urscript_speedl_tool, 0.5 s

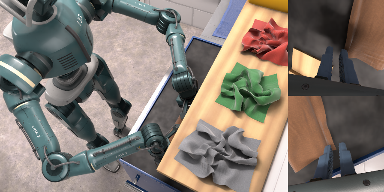R -3 990 283, 31 93 -19, 81 -36 -46, 13. L 105 988 470, 32 93 -18, -81 37 46, 13. Base. Camera 1417, -10 86 50, 99 12 0

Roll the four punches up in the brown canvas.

speedl(in_tool([0.000, 0.008, -0.021, -0.09, 0.00, 0.00]), a=5) # right
rq_move(225) # right
speedl(in_tool([0.000, -0.009, -0.020, 0.09, 0.00, 0.00]), a=5) # left
rq_move(225) # left
set_base([0.000, 0.000, 0.000])
